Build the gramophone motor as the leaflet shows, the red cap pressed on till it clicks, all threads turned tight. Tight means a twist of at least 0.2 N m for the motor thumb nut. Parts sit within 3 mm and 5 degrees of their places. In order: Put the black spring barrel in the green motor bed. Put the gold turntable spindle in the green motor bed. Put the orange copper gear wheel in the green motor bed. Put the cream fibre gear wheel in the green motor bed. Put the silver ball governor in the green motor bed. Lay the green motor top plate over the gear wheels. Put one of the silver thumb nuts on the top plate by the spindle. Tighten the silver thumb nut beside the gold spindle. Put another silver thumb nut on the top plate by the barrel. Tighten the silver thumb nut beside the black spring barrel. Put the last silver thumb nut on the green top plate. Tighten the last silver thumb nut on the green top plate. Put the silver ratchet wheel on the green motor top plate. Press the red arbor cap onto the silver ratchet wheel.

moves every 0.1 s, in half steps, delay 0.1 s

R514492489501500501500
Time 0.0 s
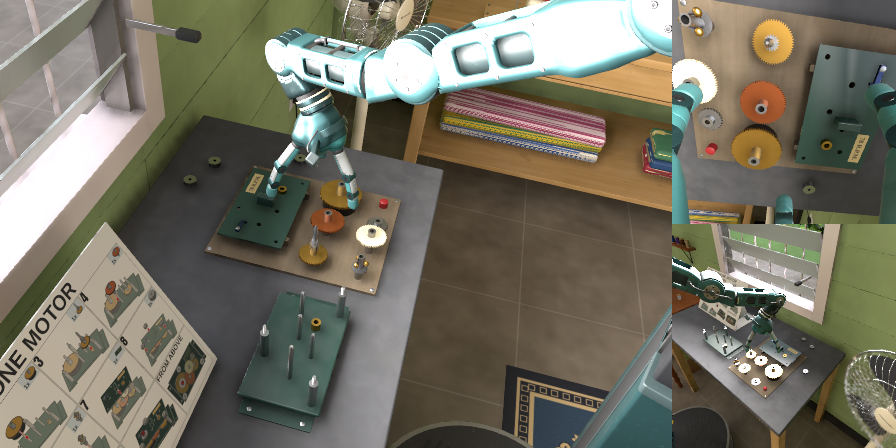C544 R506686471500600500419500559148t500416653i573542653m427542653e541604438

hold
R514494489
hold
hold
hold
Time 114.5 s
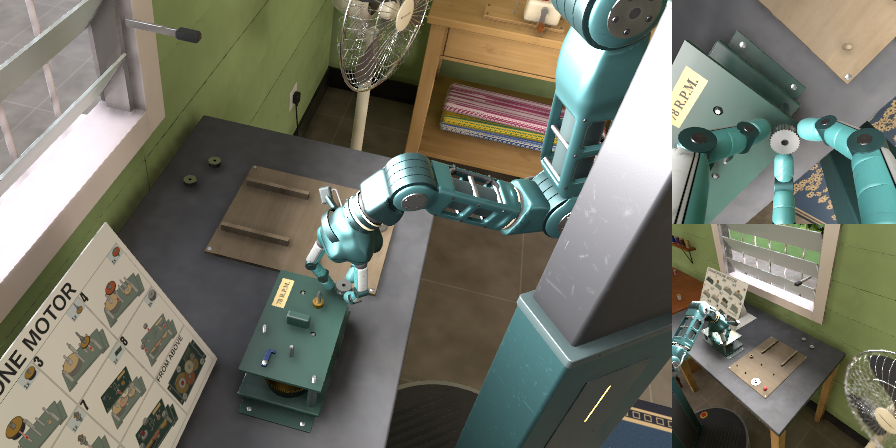C544 R519694417500600500600500494027t500478652i519511652m481511652e603653431

R504504501500592500500t500501500i498499499m502499499
R500502500500606500500t500507497i490494495m510494495
R500502500500608500500t500515493i481489489m520489489
R500502500500608500500t500519490i477487485m524486484
R500500500502592499500t500510495i486492492m514492492
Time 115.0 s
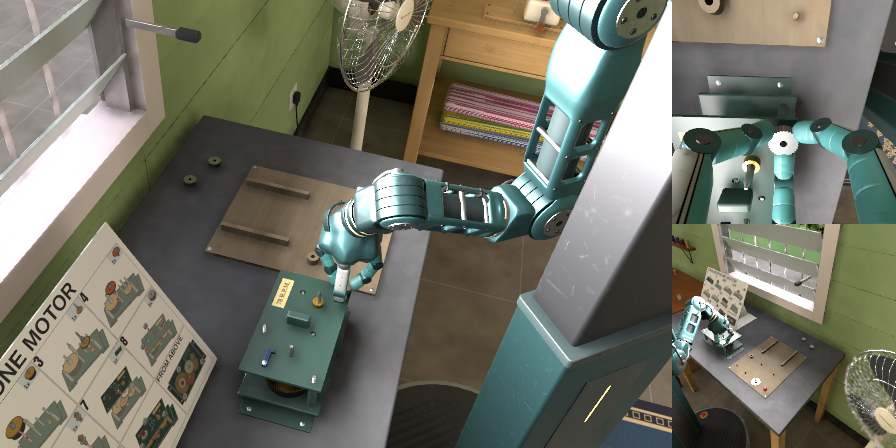C544 R520694417500600500567499426019t500482651i515509651m484509651e594654430

R501498502502550499500t500501500i498499499m502499499
R501498502500498500500t500498500i501501500m498501500
R503498501500444500500t500497500i502501500m498501500
R503500501500406500500t500497500i502501500m497502500
R504502501500394500500
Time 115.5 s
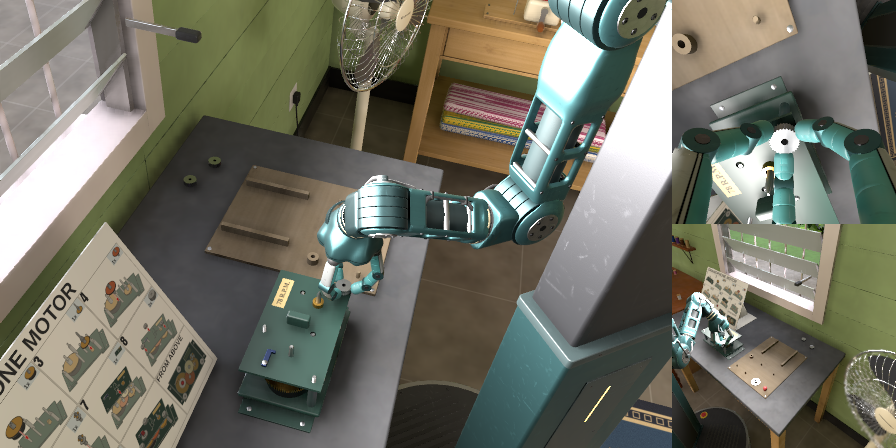C544 R519694417500600500548500412023t500480651i518510652m483510651e590654428

R504502501498392501500
R503502501498392501500t500499500i502501500m498501500
R501502502499410503500t500502501i498499501m502499501
R501504504499450503500
R503504503499500503500t500503501i497498501
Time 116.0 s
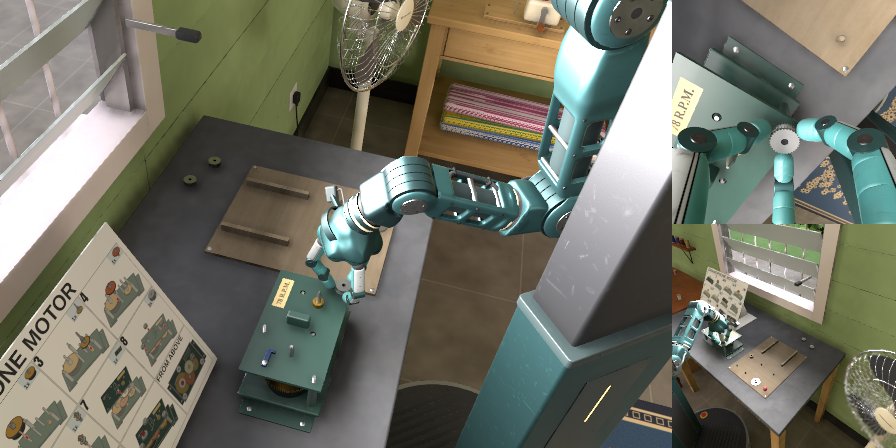C544 R519694417500600500600500492026t500479652i519511652m481511652e603653431

R504504501500556500500t500501500i498499499m502499499
R504504501499594498500t500506497i491495495m509495495
R502502499500606500500t500510495i486492492m514492493
R502502499501608502500t500512494i485492492m515492492
R500500500501608502500t500514493i482490490m518489490
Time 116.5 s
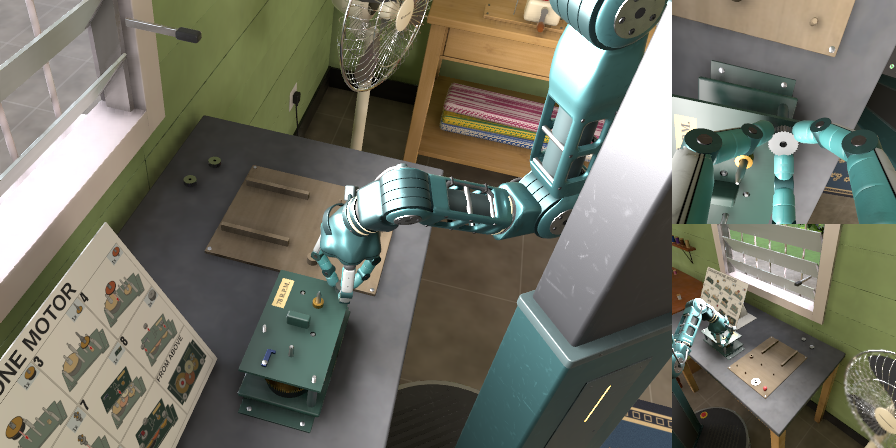C544 R520694417500600500574500433020t500482651i515509651m484509651e595654430

R500500500500590500500t500508496i489494494m511494494
R500498500501550497500t500501499i498499499m502499499
R501498502499500498500t500499500i501500500m499501500
R501498502500444500500t500498500i501501500m498501500
R503500501500406500500t500497500i501501499m498501500
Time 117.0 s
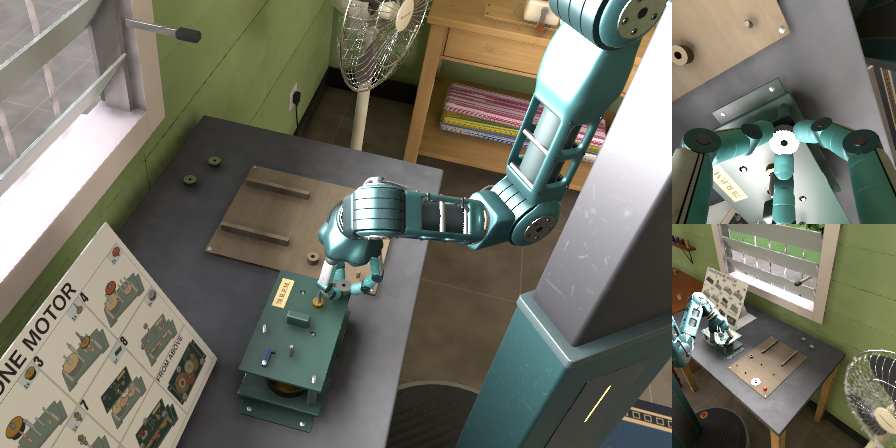C544 R519694417500600500534500406022t500481651i517510652m484510651e588654428

R504502501500394500500m497501500
R504502501498392501500i501500499
R503502501498392501500t500499500i502501500
R503502501499408503500t500502501i499499501m502499501
R503504501499450503500
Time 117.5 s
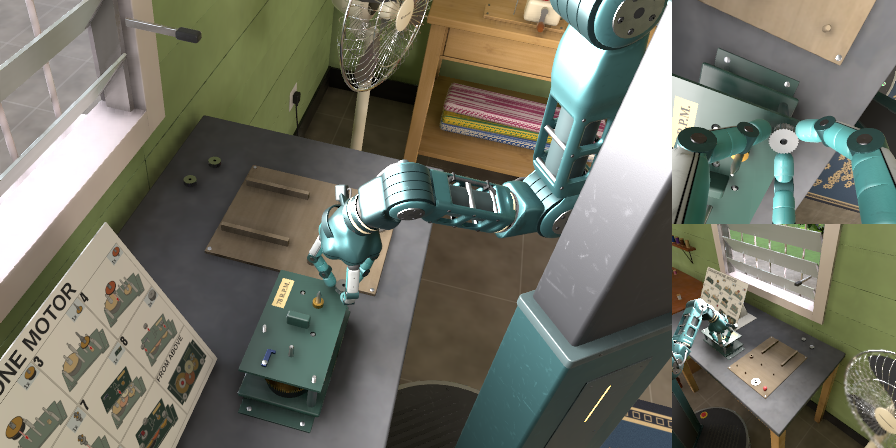C544 R520694417501600500596499473027t500478651i519511651m481511651e601653431

R503504501499502503500t500503501i498499501
R505504503500556500500t500501500i499500500m501499500
R504504501500592500500t500506497i492495496m508495496
R500502500500606500500t500512494i485491491m515491491
R500502500500608500500t500515493i483490490m518489489
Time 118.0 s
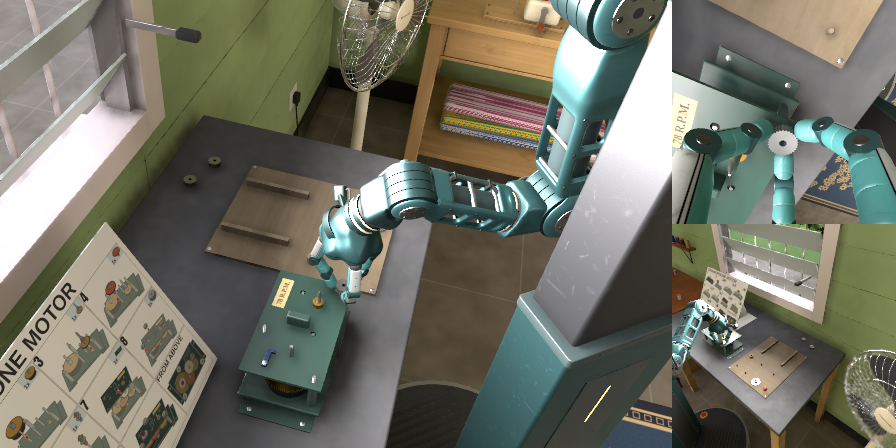C544 R520694417501600500591500458022t500480652i516509652m483510652e600653432

R500500500500608500500t500515492i482489489m520489488
R501500502501592502500t500509496i489493494m512493494
R501498502500550500500t500501499i498499499m502499499
Rt500499500i501500500m499501500
R501498502500502500500t500498500i501501500m498501500
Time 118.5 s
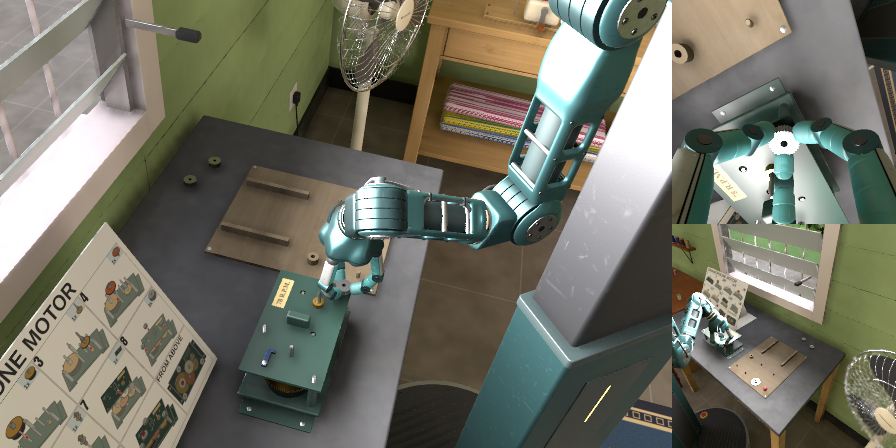C544 R520694417500600500531500405020t500482651i516509651m484509651e588654427

Rt500498500i501501500m498501500
Rt500497500m498501500
R504502499t500498500i500500499
R504502499499482498500i500500499
R504504501499442498500
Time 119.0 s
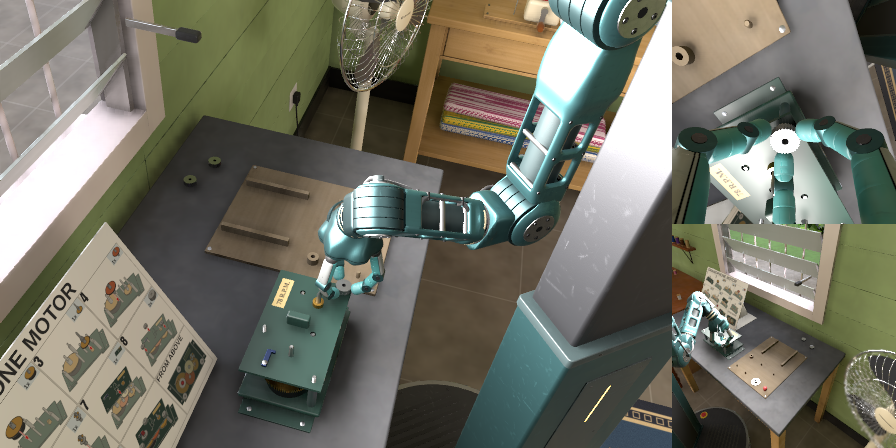C544 R519694417500600500535500406027t500478651i518511651m481511652e588654427

R504504501500408500500
R505502503501394502500
R505502503499392503500
R503502501498392501500t500498500i502501501m499501500
R501502502499410503500t500502501i499500502m502499501
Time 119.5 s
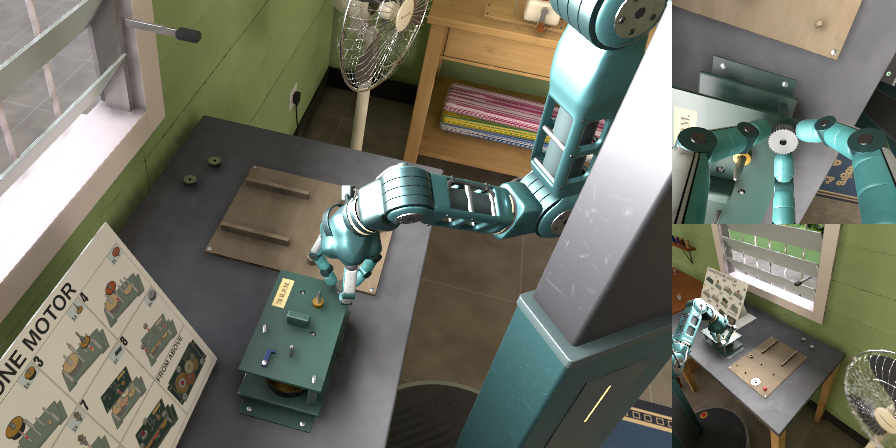C544 R520694417501600500593499463027t500478651i518511651m481511652e599654431

R501504502499452503500
R503504501501502502500i497498501m503498501
R505504503500556500500t500501500i498499499m502499499
R504502501500592500500t500507497i490494495m510494495
R502502499500606500500t500513494i484491491m516491491
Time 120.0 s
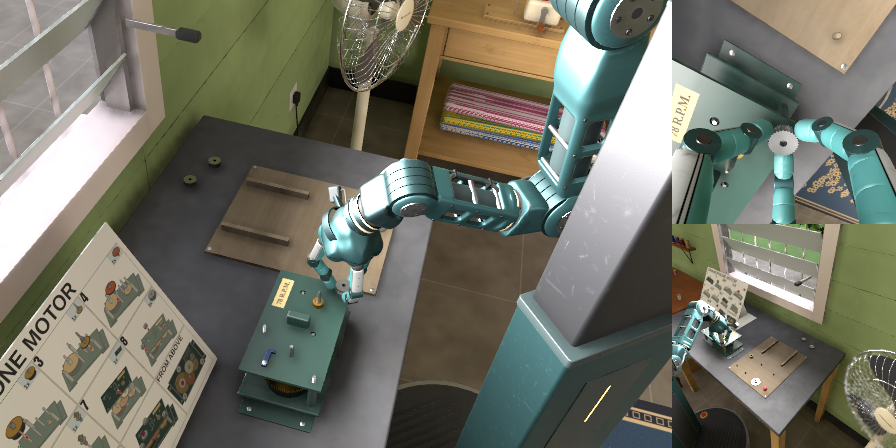C544 R520694417501600500594499467023t500480652i517510652m483510652e602653432

R500502500501608502500t500515492i482490489m519489489
R501502502501608502500t500515493i482490490
R501500502500590500500t500509496i489494494m511494494
R501498502500550500500t500501500i498499499m502499499
R501498502499500498500t500499500i501500500m499500500
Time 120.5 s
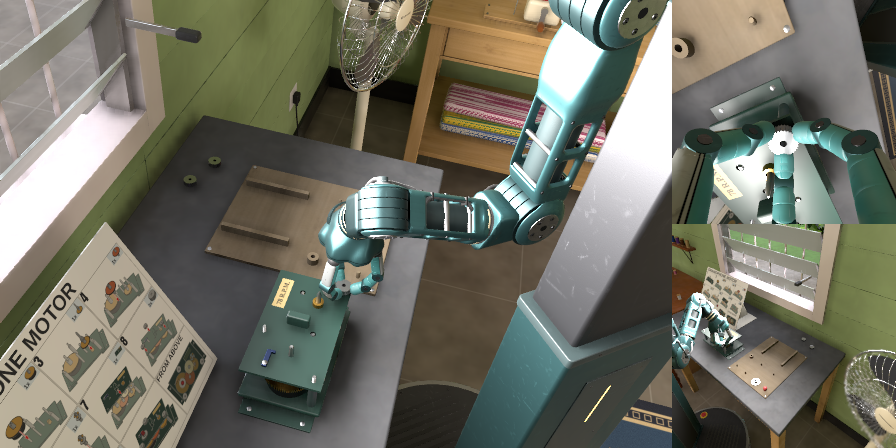C544 R520694417500600500533500406019t500482651i515509651m485509651e589654428

R503500501499444498500t500498500i501501500m499501500
R503500501500406500500t500498500i501501500m498501500
R504502501500392500500t500497500i501501500m497501500
R504502501500392500500i501501499
R503502501499392503500i502501500m498501500
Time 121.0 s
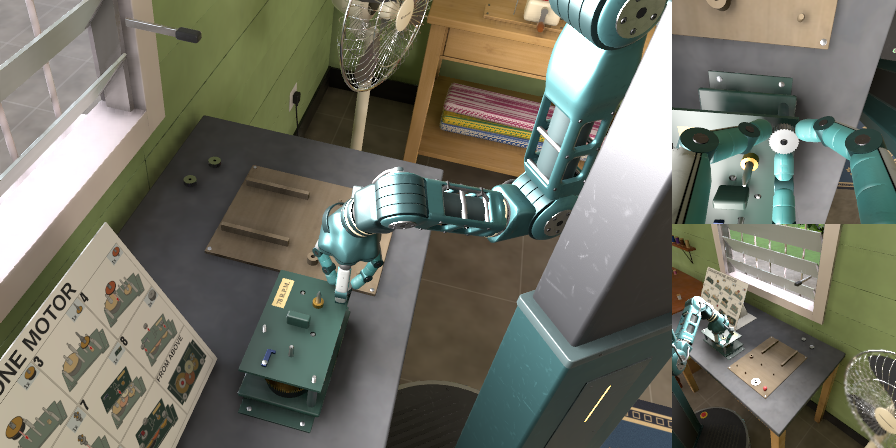C544 R520694417501600500584499445026t500478652i518510652m482510652e596654431

R501502502499410503500t500503501i497499501m503498501
R503504501499450503500i498499501m503498501
R503504501499500503500t500504501i497498501
R504504501498556501500t500503499i495497498m504497498
R504504501500592500500t500507496i490495495m509495495
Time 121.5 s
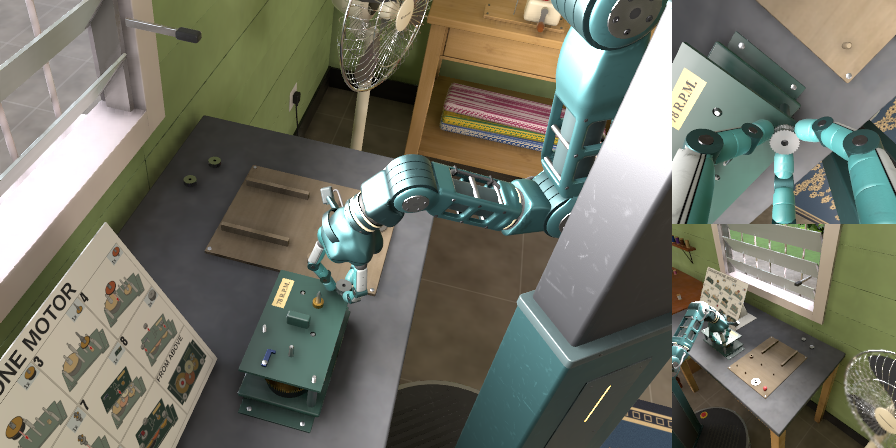C544 R520694417500600500599500484022t500481653i517510653m483510653e604653431

R503502501500606500500t500506497i493496496m507496496
R503502501500608500500t500508497i492495496m509495496
R503502501500608500500t500511496i488493495m513492494
R503500501500592500500t500507497i492495496m508495496
R503498501502550499500t500501499i499499499m501499499
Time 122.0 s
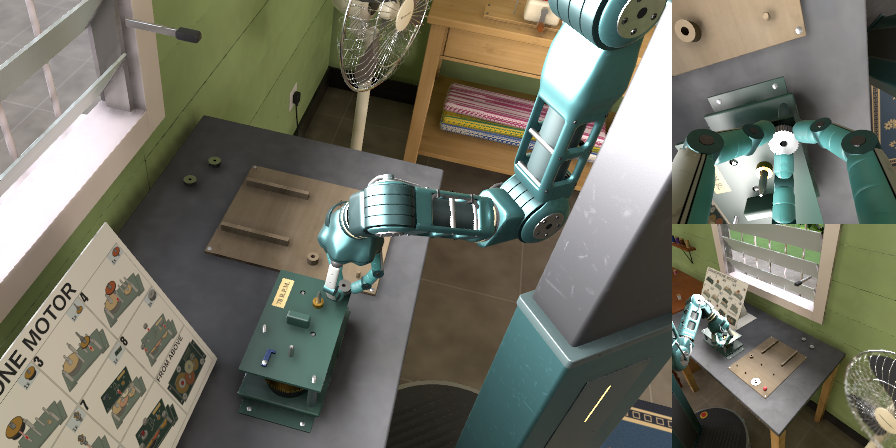C544 R520694417500600500543500410019t500482652i516509652m485509652e591654429

R503500501502498499500t500498500i501500500m499501500
R503500501499442498500t500498500i501501500m498501500
R503500501499406498500t500497500i501501500m498501500
R504502501500394500500t500497500i502501500m497502500
R504502501499392503500i502501499
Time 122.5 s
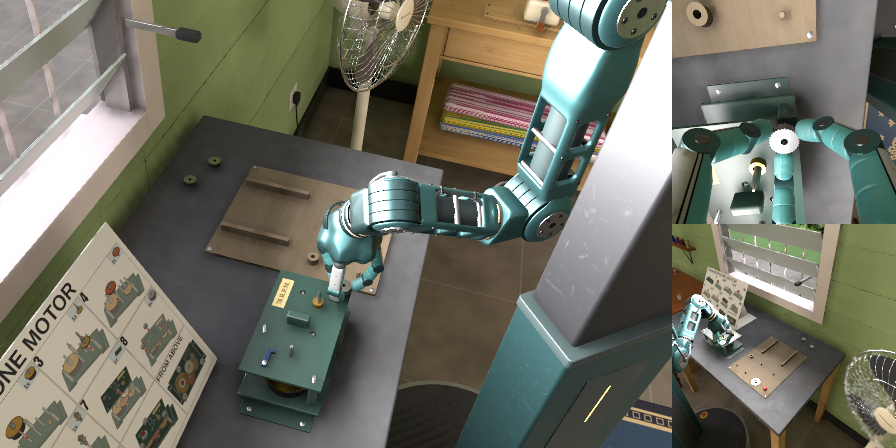C544 R519694417501600500571499430025t500479652i518510652m482510652e593654430

R503502501499394503500t500498500m498501500
R501502502499410503500t500505500i497498500m504498500
R503504501499450503500t500505500i497498501m504498500
R503504501499502503500
R505504503500556500500t500502499i496498498m504498498
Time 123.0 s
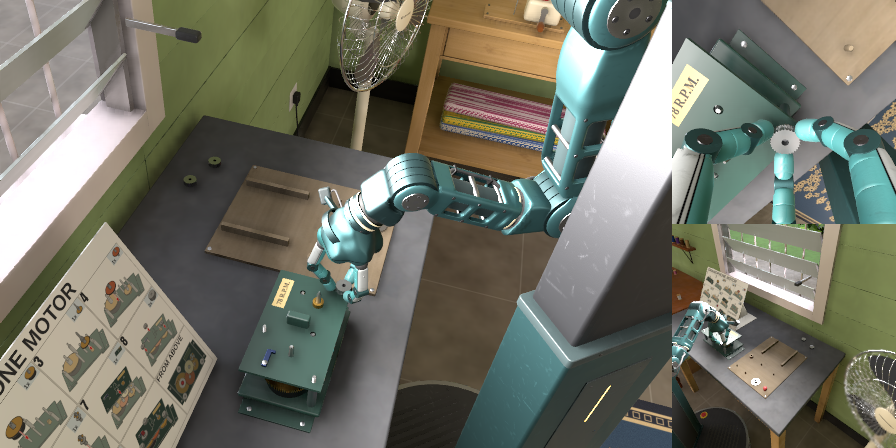C544 R519694417500600500600500493023t500481652i518510653m483510652e604653431

R504504501499592498500t500506497i491495495m508495496
R503502501500606500500t500507496m509495495
R503502501500608500500t500509496i491495495m510494495
R502502499500608500500t500512495i487492493m514491492
R503500501500590500500t500507497i492495496m509495496
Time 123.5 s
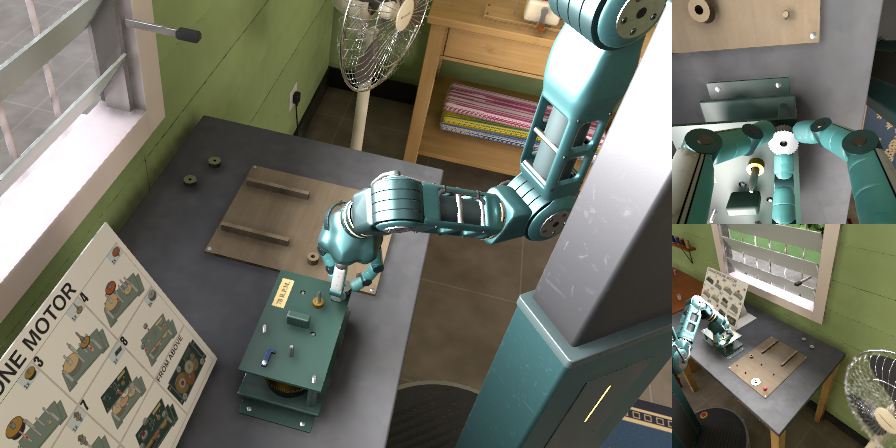C544 R520695417500600500559500419020t500482652i516509651m484509651e595654430

R503498501502550499500t500501500i499499500m501499500
Rt500499500i501500500m499501500
Rt500498500i501501500m498501500
Rt500498499i502501499
Rt500497500m498501500
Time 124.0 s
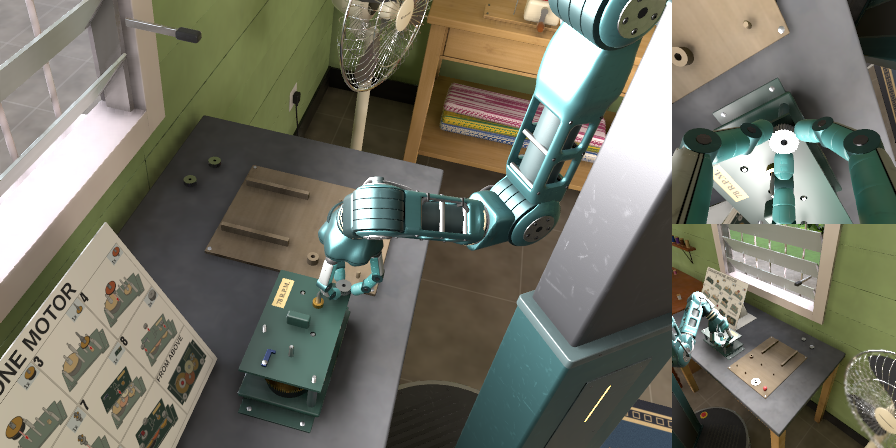C544 R520694417500600501530500405024t500480652i517510652m483510652e587654427

Ri502501500m498501500
R502502499500484500500
R502502499498442501500t500499500i502501501m498501500
R504504501498406501500t500498500m498501500
R505502503500394500500
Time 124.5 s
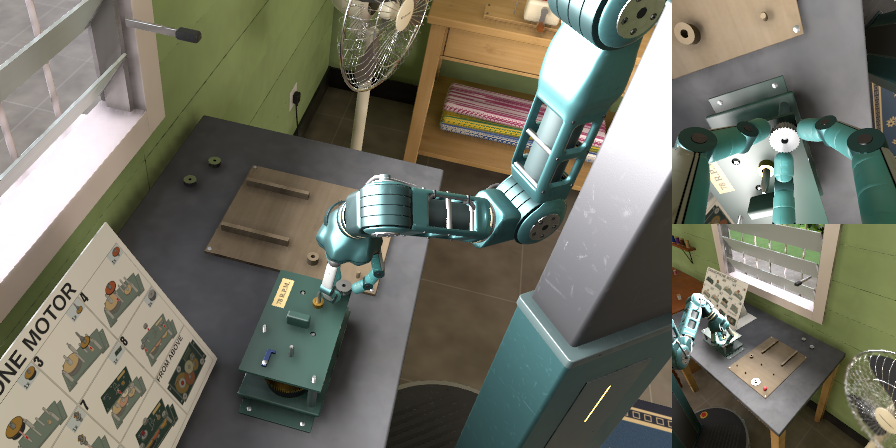C544 R519694417501600500556499417029t500477652i520511652m480511652e590654428

R505502503501392502500i501501500
R503502503499392503500
R501502502499410503500t500504500i497498500m503498500
R501502502499450503500
R503504501499502503500i496498500m504498500
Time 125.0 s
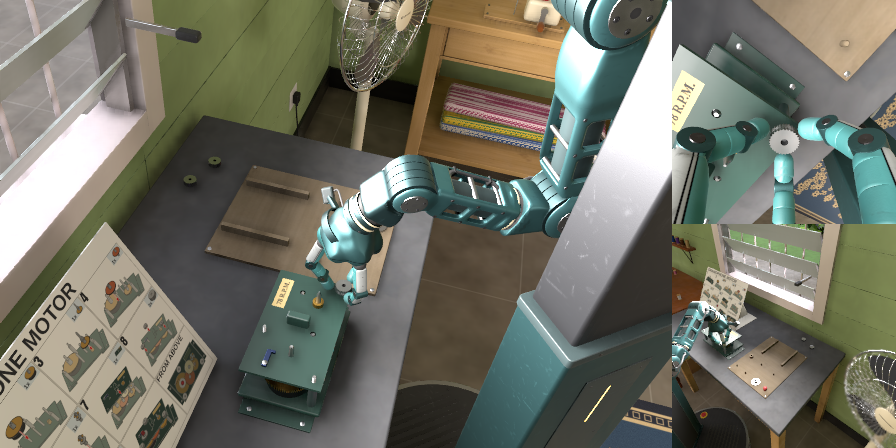C544 R519694417501600501600499492029t500477652i519511652m480511652e603653431

R505504503500556500500i499499500m501499500
R504504501500592500500t500504498i494496497m506497497
R500502500501606502500t500512495i485491492m515491492
R500502500500608500500t500519490i476486485m524486485
R500502500500608500500t500520489i475486483m526485483
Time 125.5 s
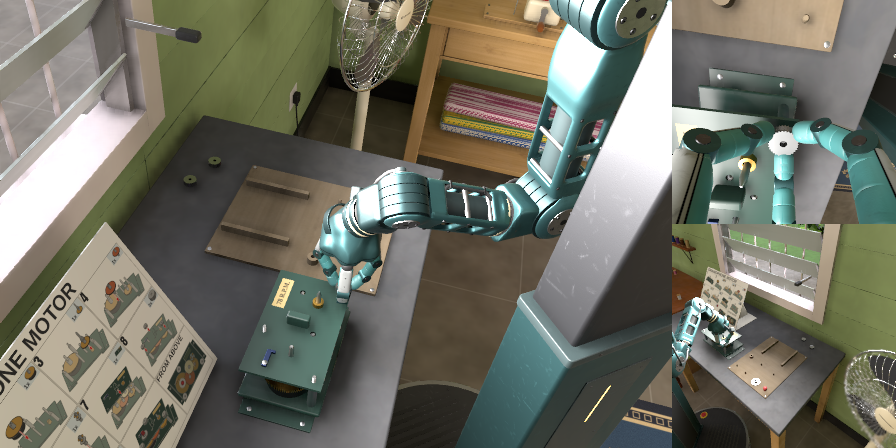C544 R520695417500600500574500433019t500482651i515509651m484509651e598654431

R501500502500592500500t500512494i485491491m516491491
R501498502502550499500t500501500i498499499m502499499
R501498502502498499500t500498500i501501500m499501500
R503498501500444500500t500498500i501501500m498501500
R503500501497408499500t500498500i501501500m498501500
